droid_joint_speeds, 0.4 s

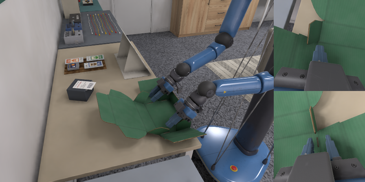R joints -19 9 71 -24 -35 32, 621 -80 836, 75 2 -66, 2 -100 0, 34. L joints -9 6 82 -10 -45 14, 616 160 858, 68 2 -73, 2 -100 0, 0. Torso joints 762. Base. Camera 902 725 1492, -19 -79 -58, -97 25 -1

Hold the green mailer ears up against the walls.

[-0.01, 0.01, -0.01, -0.04, -0.01, 0.05, 1.00, -0.02, -0.13, -0.03, -0.15, 0.41, 0.14, 1.00, 0.000, 0.000, 0.000, 0.000]
